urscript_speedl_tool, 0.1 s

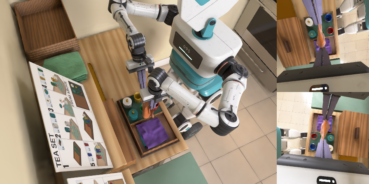R 48 972 583, 14 93 -35, -93 0 -37, 3. L 93 974 474, 0 100 1, 93 0 37, 3. Base. Camera 1230, 2 87 49, 100 -3 0

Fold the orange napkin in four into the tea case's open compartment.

speedl(in_tool([0.000, 0.000, 0.000, 0.00, 0.00, 0.00]), a=5) # right
rq_move(249) # right
speedl(in_tool([0.000, 0.000, 0.000, 0.00, 0.00, 0.00]), a=5) # left
rq_move(244) # left
set_base([0.000, 0.000, 0.00])
